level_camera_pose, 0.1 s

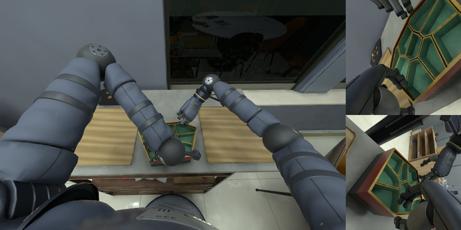R 52 507 380, -41 89 20, -42 1 -91, 23, tips 15 28 124, 24 66 126, 7 66 125, -10 41 66, -22 39 59. L -85 508 204, -43 89 -17, 11 -13 -99, 43, tips 15 -18 125, 24 -76 125, 7 -76 125, -10 -40 66, -21 -39 59. Base. Head 13 51. Camera 1417, 0 77 63, 100 0 0
R513627345459589520458501409023t500500500i500500500m500500500r500500500l500500500 L479627301457589483511487401043t500500500i500500500m500500500r500500500l500500500 B500500500 E500500

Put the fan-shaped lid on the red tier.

R516627342463590522449500414023t501500500m501500500 L474625309460590484513488402043r500500499l501500501 E499500
